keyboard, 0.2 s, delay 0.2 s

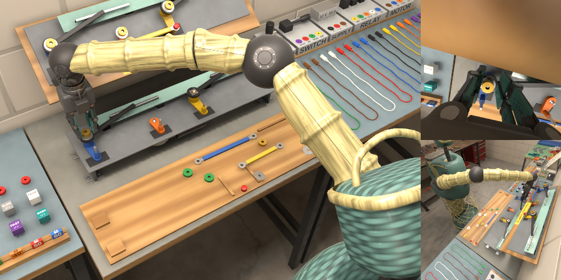R -321 978 909, 0 100 0, 84 0 54, 31. Camera 1120, 2 75 66, 100 -3 0

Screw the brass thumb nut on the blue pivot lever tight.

> d9 s15 x1
